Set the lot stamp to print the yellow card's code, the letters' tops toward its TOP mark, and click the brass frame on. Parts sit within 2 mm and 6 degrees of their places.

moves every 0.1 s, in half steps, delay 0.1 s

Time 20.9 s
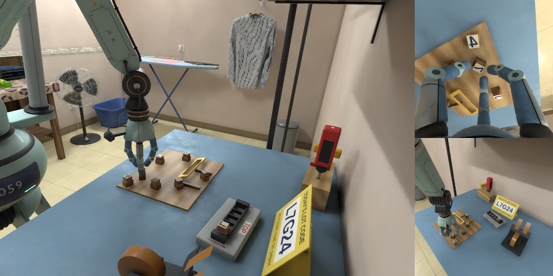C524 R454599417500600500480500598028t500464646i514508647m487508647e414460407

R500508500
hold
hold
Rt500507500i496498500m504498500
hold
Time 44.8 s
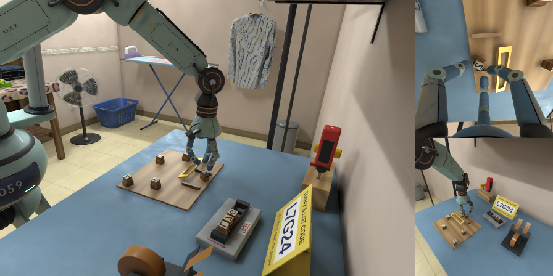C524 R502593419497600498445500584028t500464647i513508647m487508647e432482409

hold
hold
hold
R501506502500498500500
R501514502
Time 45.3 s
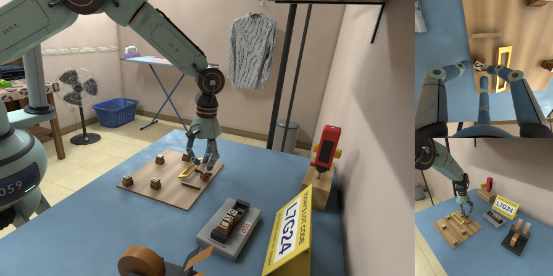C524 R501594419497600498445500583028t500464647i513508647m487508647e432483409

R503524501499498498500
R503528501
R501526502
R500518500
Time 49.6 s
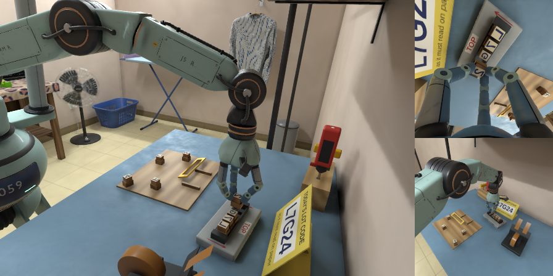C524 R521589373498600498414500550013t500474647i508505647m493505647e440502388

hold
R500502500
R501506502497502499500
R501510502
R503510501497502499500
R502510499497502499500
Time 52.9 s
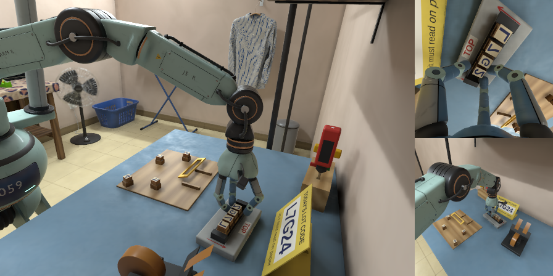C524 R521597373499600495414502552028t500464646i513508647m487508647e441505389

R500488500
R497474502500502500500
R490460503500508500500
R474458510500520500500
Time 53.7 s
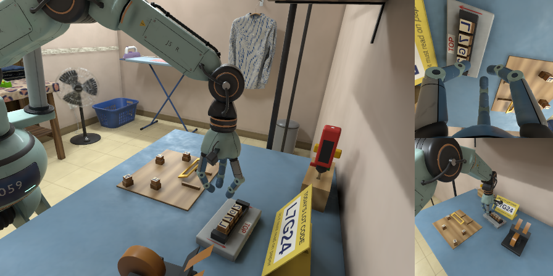C524 R506587380499600496439503580028t500464646i513507647m487508647e431482391

R390500549503576498500
R388500550503576501500
R392500548504576502500
R390500549504576502500
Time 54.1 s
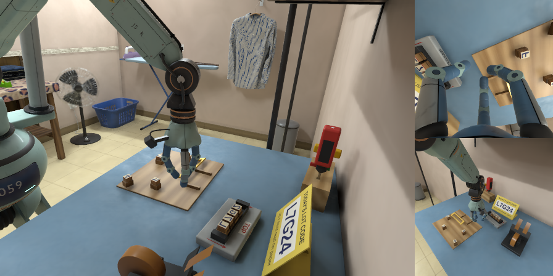C524 R482587391499600498493502600028t500464646i513507647m487508647e419465395

R392500548504576502500
R392500548504576502500
R399502544504572502500
R414508538502560503500
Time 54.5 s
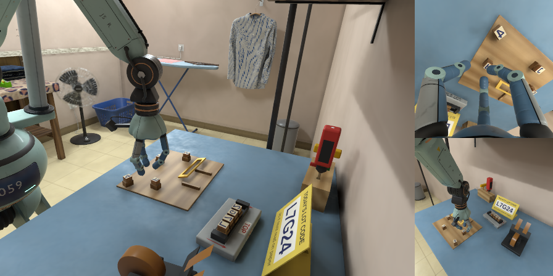C524 R459587402498600501547500588028t500464646i513507647m487508647e407455399

R434516529502546503500
R458524519501530502500
R483528510501514502500
R495522503
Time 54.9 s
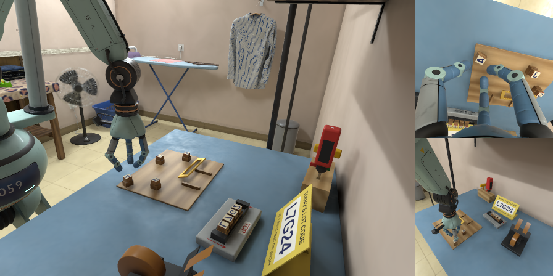C524 R449592407498600502567500574028t500464646i513507647m487508647e406454401

R498514501
hold
hold
hold
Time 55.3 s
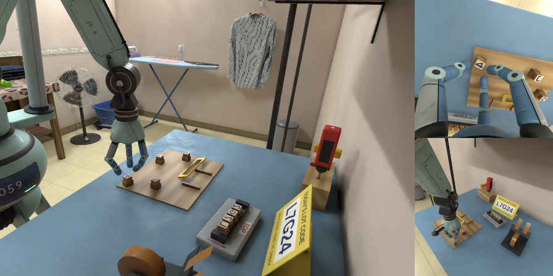C524 R448593407497600502567500574028t500464646i513507647m487508647e407455401

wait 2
R500508500
R501516502500498500500
R501524502
R501530502
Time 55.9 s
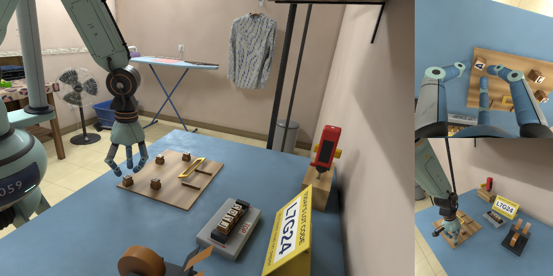C524 R449596407497600502566500575028t500464646i513507647m487508647e410457401

R500526500
R500518500
R500510500
hold
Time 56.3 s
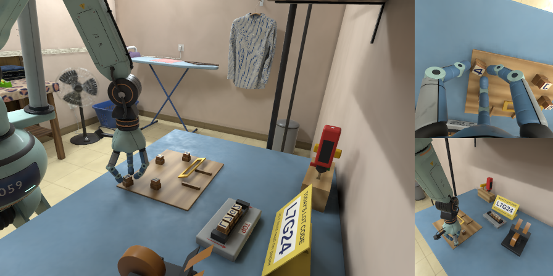C524 R449601407497600502566500575028t500464646i513507647m487508647e413460401

hold
hold
Rt500507501i496498500m504497500
hold
Rt500508500i496498500
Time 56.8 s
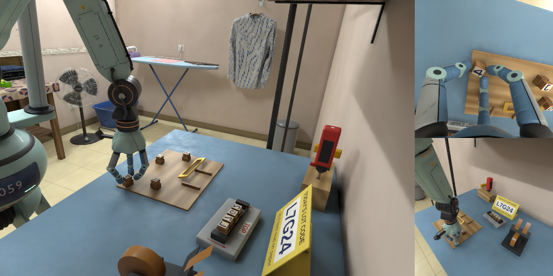C524 R449601407497600502566500575022t500469647i511506647m489506647e413460401

Rt500506500i496498500m504498500
Rt500505500m503498500
Rt500507499i496497499m504497500
Rt500510497i496496498m504497499
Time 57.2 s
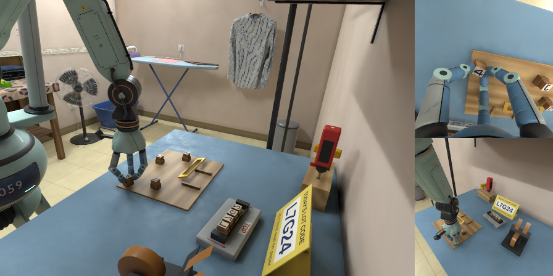C524 R449601407497600502566500575016t500473648i508506648m491506648e413460401

Rt500512496i495494497m505496498
Rt500512495i496493496m506494496
Ri497492496m506492495
Ri497491496m505491495
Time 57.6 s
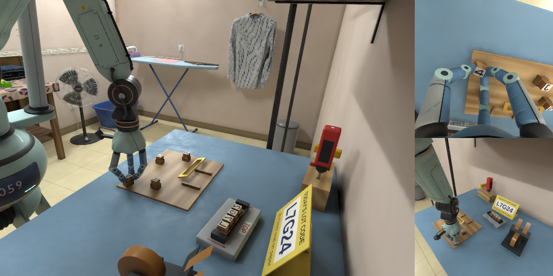C524 R449601407497600502566500575014t500475647i507506647m492506648e413460401

hold
hold
R500496500
R502488499
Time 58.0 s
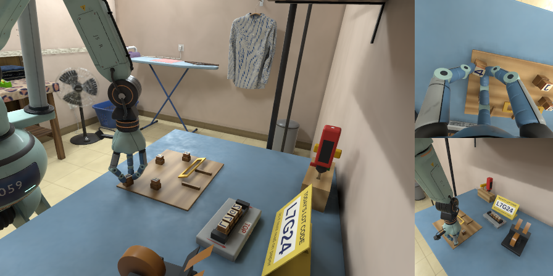C524 R449601407497600502566500575014t500474647i508505647m493506647e413459401

R502470499500498500500
R507454496500494500500
R525446491500482500500
R548446484500468500500
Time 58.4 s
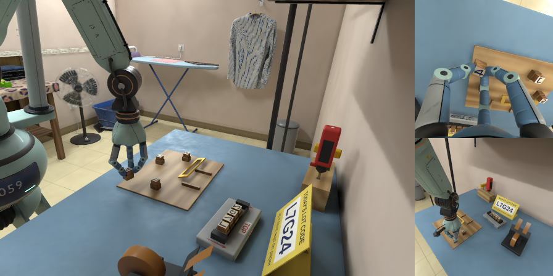C524 R451592406497600502561500579014t500474647i508505647m493506647e407455400

R575460473500452500500
R595478464499438498500
R609490460499428498500
R615496459499424498500
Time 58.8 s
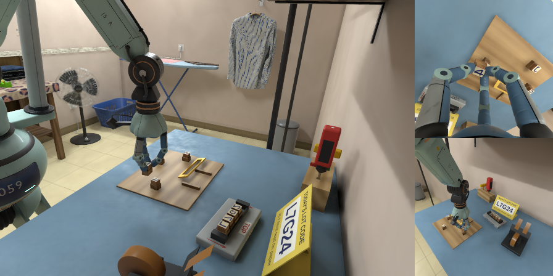C524 R471586398497600501521499598014t500474647i508505647m493506647e413460398

R613500460499424498500
R616502457499422498500
R614502458499422498500
R613502460497424499500
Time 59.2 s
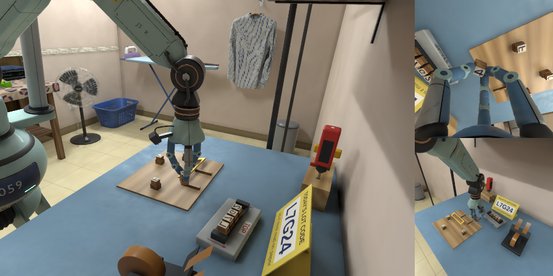C524 R495586389497600500464499593014t500474647i508505647m493506647e426474394

R612500461496426498500
R607502461499428498500
R591504466499438498500
R573506474499452498500
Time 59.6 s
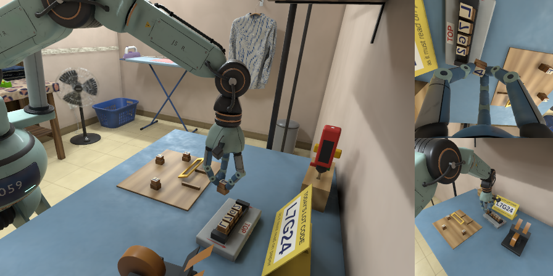C524 R518586380497600498422499562014t500474647i508505647m493506647e438495391

R545510486499472498500
R519516493499486498500
R506514499
R503508501
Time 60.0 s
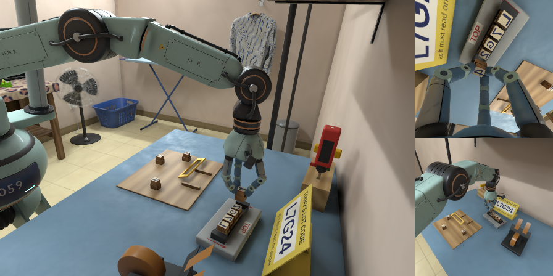C524 R524588378498600497414499550014t500474647i508505647m493506647e441506391

hold
hold
R500500500
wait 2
R500502500502502499500
R500506500503506501500
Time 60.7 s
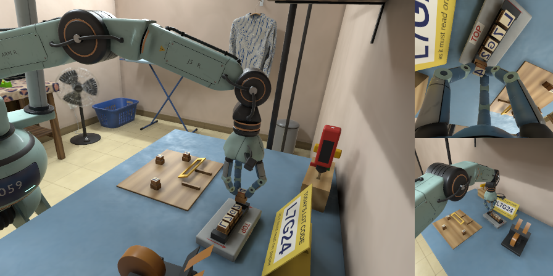C524 R524589378498600497414500551014t500474647i508505647m493506647e441506391

R502510499503508501500
R503512501503508501500
R500512500503506501500
R500510500503504501500
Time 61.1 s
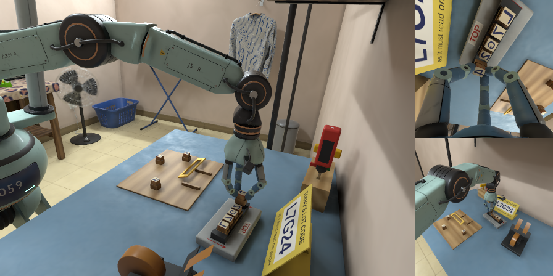C524 R524591378498600500417498555014t500474647i508505647m493506647e442509390

R500508500
R500510500
R500510500
R500510500
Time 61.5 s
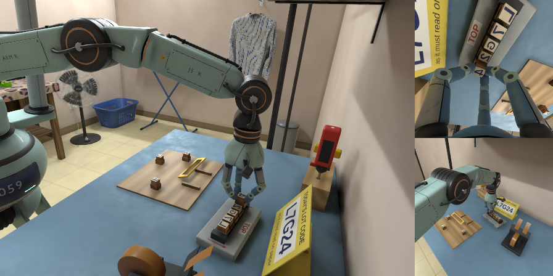C524 R524593378497600501417497556014t500474647i508505647m493506647e442510390

R500510500
R500512500
R500510500
R500510500
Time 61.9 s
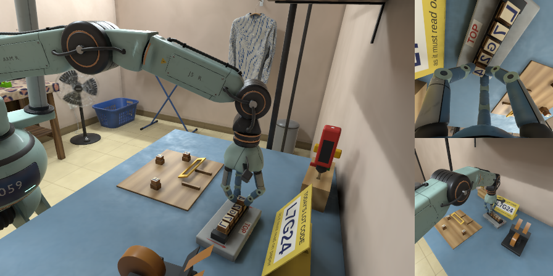C524 R524595378497600501417497556014t500474647i508505647m493506647e443511390

R502512499t500502499i497493497
R502510499t500503499i497495498
R500506500t500505498i497496498
Rt500509498i498498499m504494497
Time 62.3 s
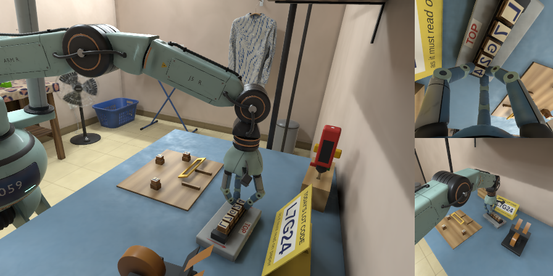C524 R524597378497600501417497556014t500472647i508504647m493505647e443512390

Rt500512496
Rt500513496m503495498
hold
Rt500493499i504502500m496502500
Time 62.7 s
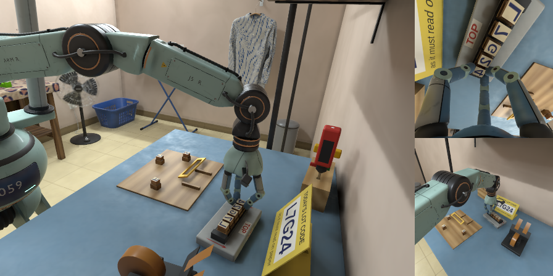C524 R524597378498600501417498556014t500474647i508505647m493506647e443512390

Rt500495498
Ri505501500m495501500
Rt500492500i505501500m495500500
Rt500492501i503501500m494500500
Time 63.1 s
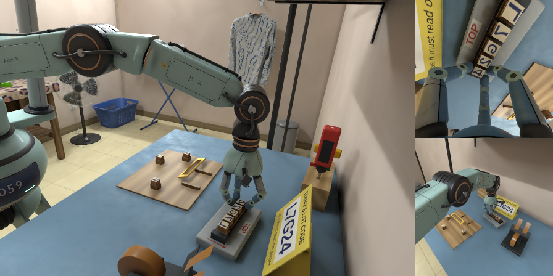C524 R524597378497600501417498556022t500468645i512506647m490506646e443512390

Ri501501500m494501501
Rt500498501m494503502
Rm496505503
Ri499500500m500505502
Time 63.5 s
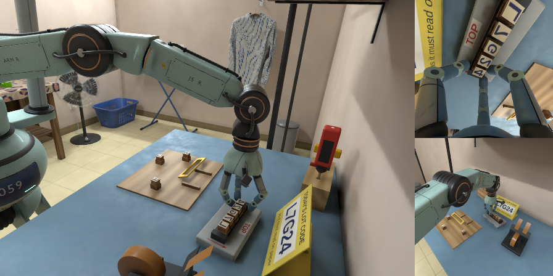C524 R524597378497600501417498556030t500462647i513507647m486507646e443512390

R500502500m503504501
Rm506504500
Rm507502500
Rm505500500
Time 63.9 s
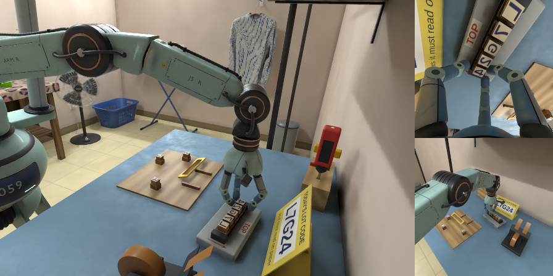C524 R524597378498600501417498556028t500462647i513507647m491510646e443512390

R499500498t500505495i514508489m483506487
R499496498t500500493i519511492m469512486
R500482500500502500500m473510491
R499464503500504500500m486506500
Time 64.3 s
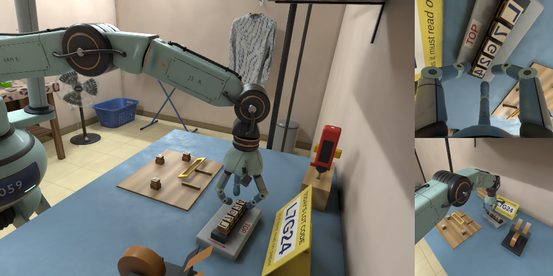C524 R524596378497600501418497557052t500464641i527516639m470518635e443511390

R495456507499512498500i505503500
R490462515499524498500m501499503
R485472527499542498500t500501499
R480486537498560497500m501499501
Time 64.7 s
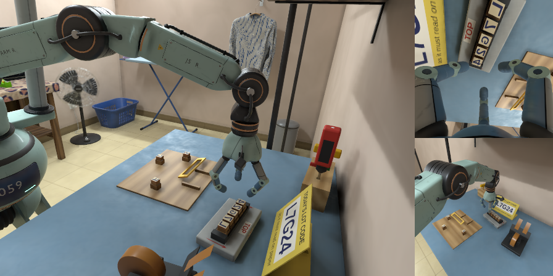C524 R522588381499600500430499571059t500462640i532518639m467519638e440501391

R476496542499570494500
R472498544499574494500t500500499
R473498545499576494500
R473500545500578493500
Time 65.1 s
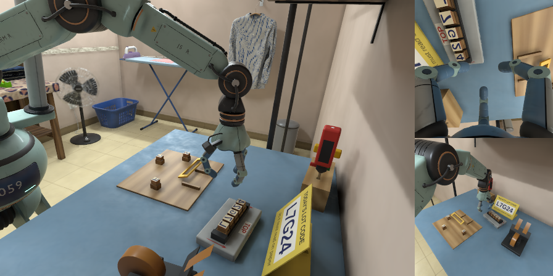C524 R517587391503600498477503597058t500463639i532518639m468518638e436489396

R472500548502578492500
R471500546505576493500
R471500546505578493500
R473500545505578493500
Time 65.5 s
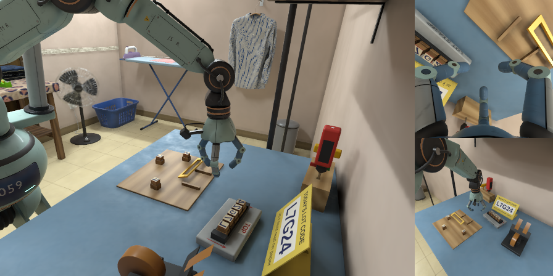C524 R511587401508600496536501593058t500463638i532518639m468518638e431481401

R474500547507578492500
R473500545507576492500
R473500545507576492500
R472500548508576491500
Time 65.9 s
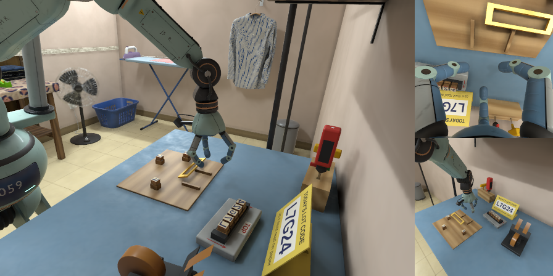C524 R506587411512599494581493558058t500463638i532518639m468518638e427475406

R471500546510578490500
R471500546510578490500
R471500546510576490500
R473502545512574489500
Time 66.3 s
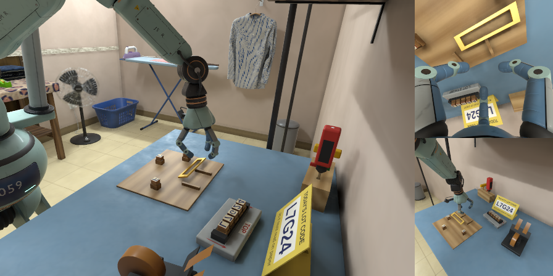C524 R500587422517598492599484504058t500463638i532518639m468518638e424471411

R476510539510566490500
R480522533509554492500
R488532523508538493500
R494538513505522497500
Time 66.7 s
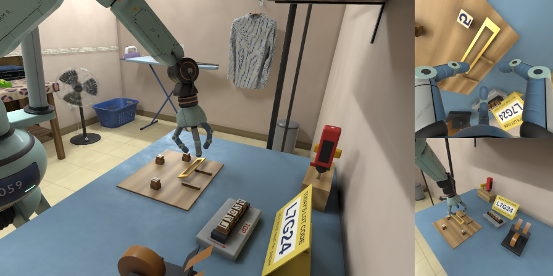C524 R496591429520597491590478463058t500463638i532518639m468518638e423470416

R496532505502508499500
R498520501
R500510500500500500500
hold
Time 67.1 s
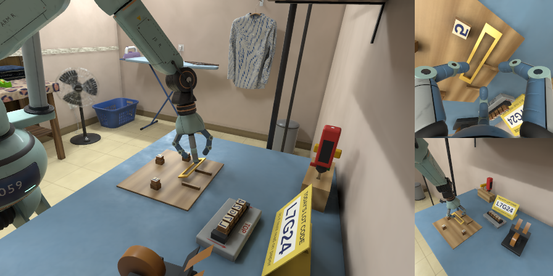C524 R495596429520597491589478460058t500463638i532518639m468518638e425473416

R500500500
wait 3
R499504503
R500512504500498500500
R500522504
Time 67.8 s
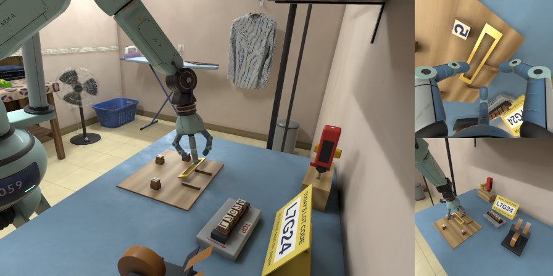C524 R495597430520597491589478460058t500463638i532518639m468518638e426474417

R499528503
R498530501
R500530500
R500524500
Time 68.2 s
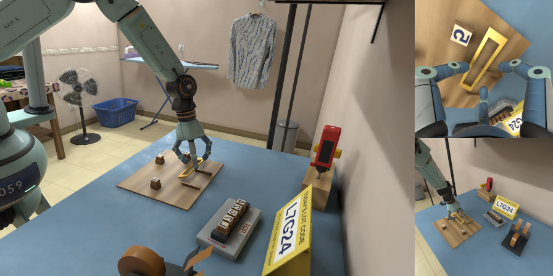C524 R495603430520598491589478460058t500463638i532518639m468518638e428478418

R500514500
R500506500
hold
Rt500499501
